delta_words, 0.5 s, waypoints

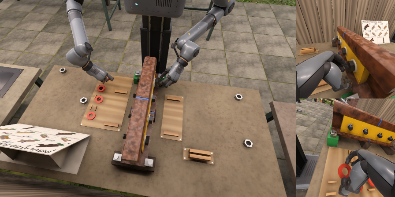R -263 742 590, 8 96 27, 82 9 -56, 25, tips 16 18 108, 26 74 108, 6 45 63, -14 43 56. L 76 681 529, -60 79 9, 15 1 99, 34, tips 16 -21 123, 26 -72 125, 6 -72 125, -13 -40 66. Base. Camera 795, 0 86 51, 100 0 0

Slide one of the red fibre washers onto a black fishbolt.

R right 43 up 42 near 62 tipaway 14 cw 21 tipright 25 close 15t502504499i499496499m500500500r500499500 L left 3 down 1 tipaway 0 open 2t500500500i500496501m500499500r500500500 B500500500
